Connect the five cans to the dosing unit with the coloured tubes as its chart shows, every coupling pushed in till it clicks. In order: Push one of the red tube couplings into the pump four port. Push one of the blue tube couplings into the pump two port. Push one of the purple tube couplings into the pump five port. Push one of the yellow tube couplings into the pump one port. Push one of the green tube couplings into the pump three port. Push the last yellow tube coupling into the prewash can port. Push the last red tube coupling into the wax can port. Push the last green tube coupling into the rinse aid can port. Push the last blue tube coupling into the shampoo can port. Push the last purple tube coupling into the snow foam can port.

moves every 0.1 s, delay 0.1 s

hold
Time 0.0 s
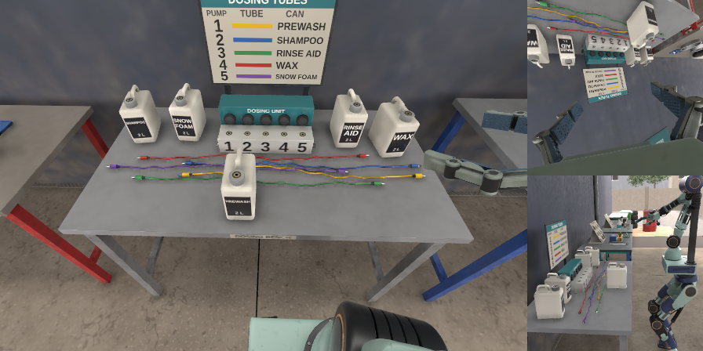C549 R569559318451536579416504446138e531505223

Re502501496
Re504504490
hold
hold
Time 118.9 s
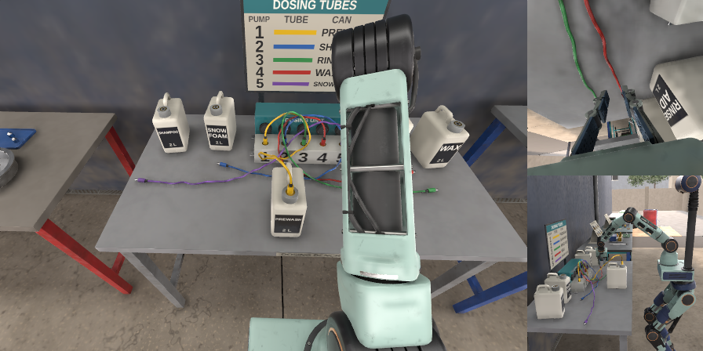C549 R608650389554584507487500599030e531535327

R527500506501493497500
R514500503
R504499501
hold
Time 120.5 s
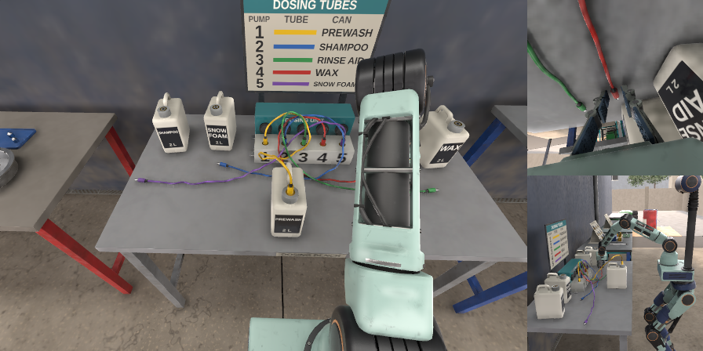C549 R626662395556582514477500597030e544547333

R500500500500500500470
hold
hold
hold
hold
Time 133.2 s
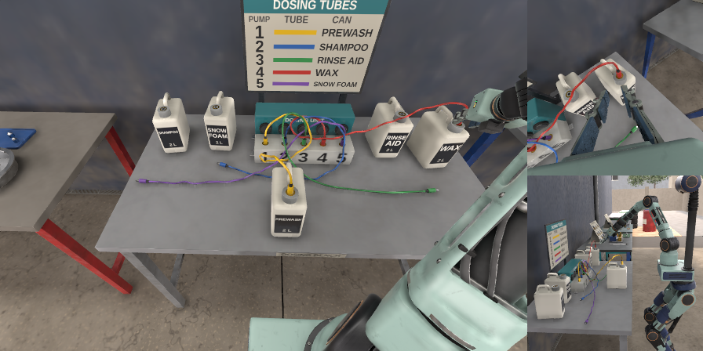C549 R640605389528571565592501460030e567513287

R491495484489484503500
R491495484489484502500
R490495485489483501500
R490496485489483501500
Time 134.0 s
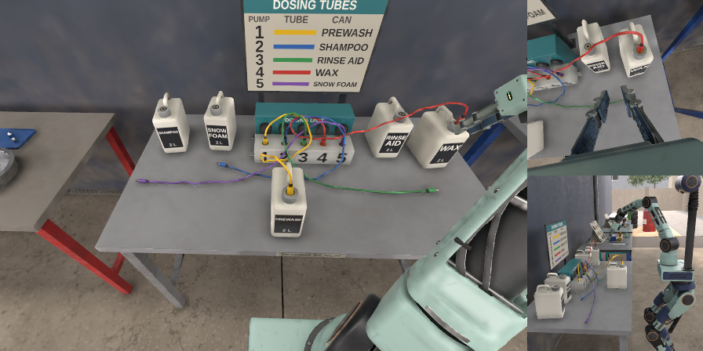C549 R631600376495590543599500512030e570515289

R488497486490484498500
R488498487490483497500
R488500486490483497500
R487503486490484496500
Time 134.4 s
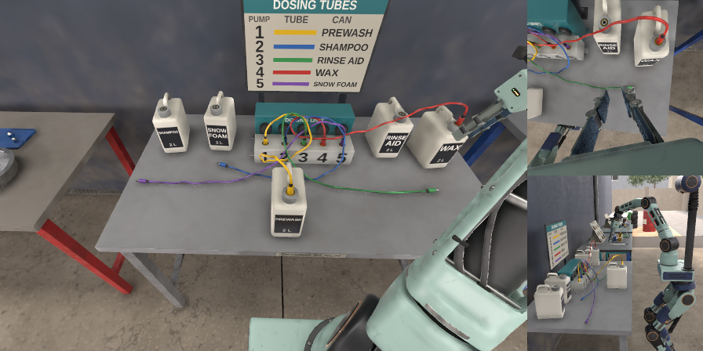C549 R626599370490595529595500533030e569516291

R488504487491484495500
R489508488491483495500
R491513490491484494500
R493517493491484494500
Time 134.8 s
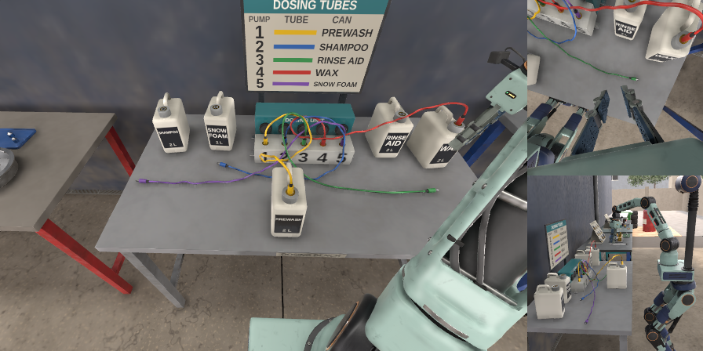C549 R621601365491599513583500555030e567515292

R496518497492484493500
R499520501492484493500
R501520504493484492500
R502520505494483491500
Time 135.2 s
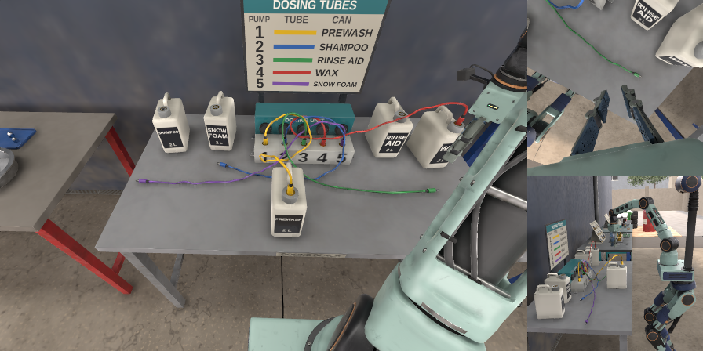C549 R619609363500600500568500573030e565517296

R502520506494483491500
R503519507494484491500
R503519507495484491500
R503519506497484490500
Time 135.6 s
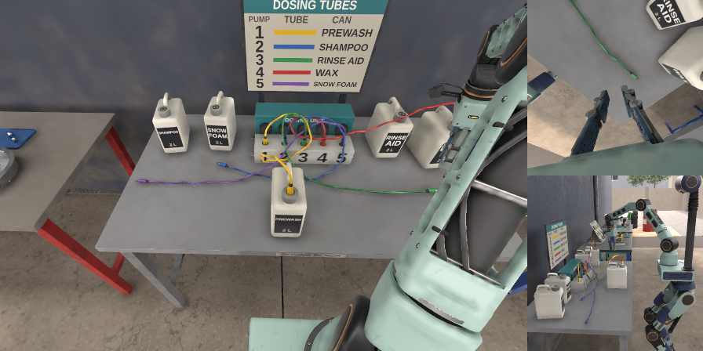C549 R620618365514599492547501588030e563519302

R503519506497484490500
R503519506497484490500
R503519506498484490500
R503519505499483490500
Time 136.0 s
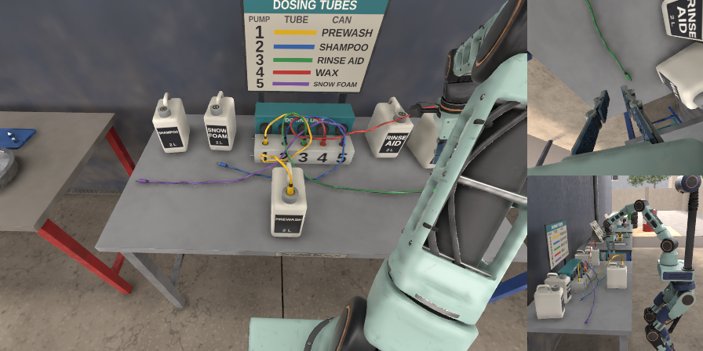C549 R622626368529595492525500597030e560520305

R503519505499483489500
R504521505500484489500
R504523505501484490500
R506526503501485490500
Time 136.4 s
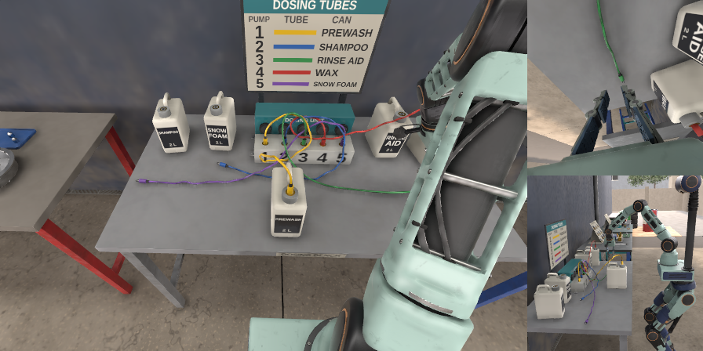C549 R623635370545589500500500600030e556521308

R507528503501486491500
R507528504501490494500
R507524502501495497500
R505514500
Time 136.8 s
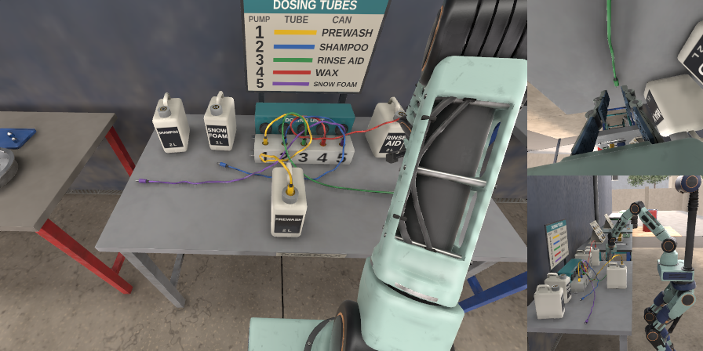C549 R626646371555583511481500598030e551525314

hold
R500499500
hold
R501501501
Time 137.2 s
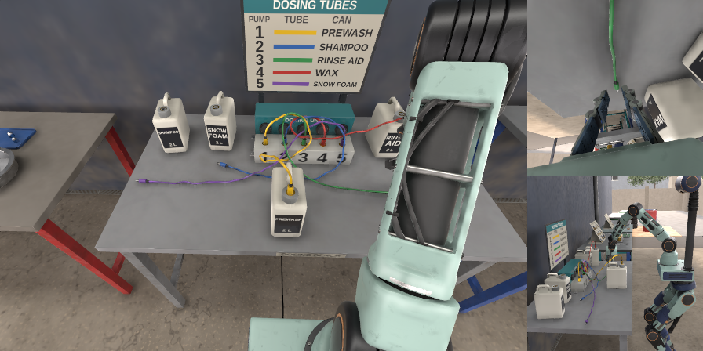C549 R628650371556582512479500598030e551527317

R509505503500502500500
R516511506500505500500
R518516506500506501500
R516517505500505501500
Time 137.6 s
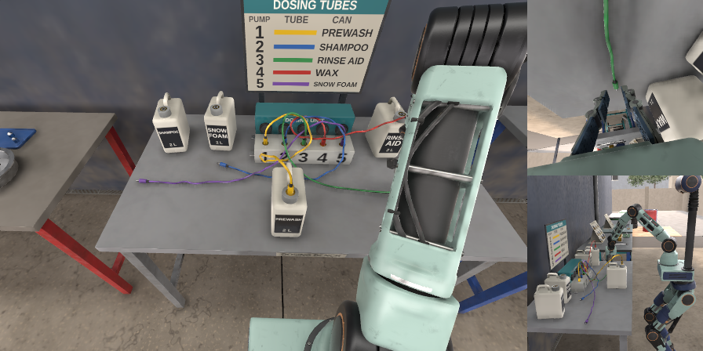C549 R632653373556582509484500599030e555532320

R512517503500504500500
R506516502
R503512501
R502508500
